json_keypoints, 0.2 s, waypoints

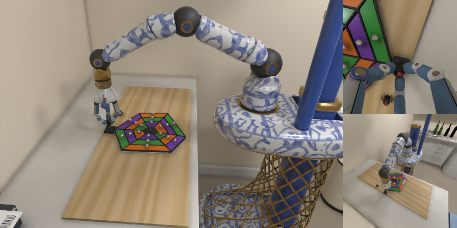R 651 66 78, -1 0 -100, 96 -28 -1, 17, tips 0 -17 146, 13 8 146, -15 8 146. Base. Camera 348 993 675, 5 -86 -51, -100 -7 2
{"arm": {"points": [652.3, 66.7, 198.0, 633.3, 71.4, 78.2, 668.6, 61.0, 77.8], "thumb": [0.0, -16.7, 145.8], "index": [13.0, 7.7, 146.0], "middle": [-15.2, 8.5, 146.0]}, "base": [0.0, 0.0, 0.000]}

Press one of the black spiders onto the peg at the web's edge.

{"arm": {"points": [657.7, 48.1, 197.7, 647.1, 53.6, 77.8, 667.0, 43.3, 77.6], "thumb": [0.0, -9.2, 142.2], "index": [4.0, 2.5, 141.8], "middle": [-4.5, 2.4, 140.1]}, "base": [-0.3, -0.7, 0.000]}
